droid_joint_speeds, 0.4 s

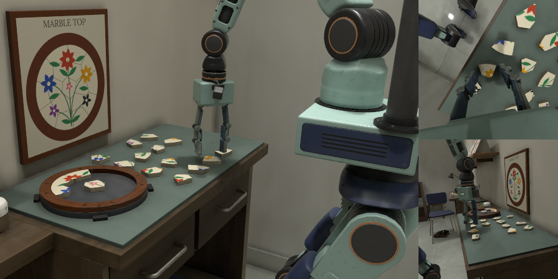R joints 29 37 19 128 -34 20 -120, 394 -78 63, 0 0 -100, 66 75 0, 61. Torso joints 367. Base. Camera -116 1009 468, 41 -86 -31, -90 -44 4

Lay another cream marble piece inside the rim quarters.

[-0.08, 0.09, -0.09, -0.01, -0.06, -0.09, 0.06, 0.56, 0.000, 0.000, 0.000, 0.000]
